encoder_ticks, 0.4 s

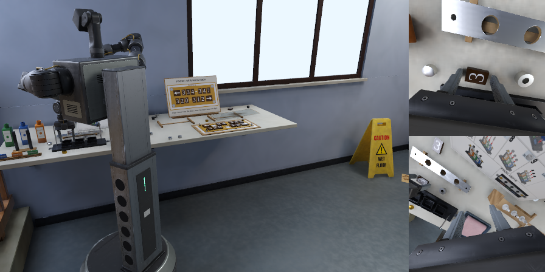R joints 124 49 -123 124 -73 14 -29, 440 -339 242, 0 0 -100, 17 -99 0, 56. L joints 85 -17 -120 63 -62 9 132, 506 -73 18, 0 0 -100, -65 -76 0, 63. Torso joints 804. Base. Camera -1082 958 646, 47 -81 -34, -87 -50 -1
3454,2604,654,3455,1220,2211,1720,56,3019,1856,685,2760,1339,2147,3554,63,804,0,0,2048

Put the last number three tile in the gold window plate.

3454,2604,654,3455,1220,2211,1721,56,3018,1856,685,2758,1339,2147,3553,37,804,0,0,2048
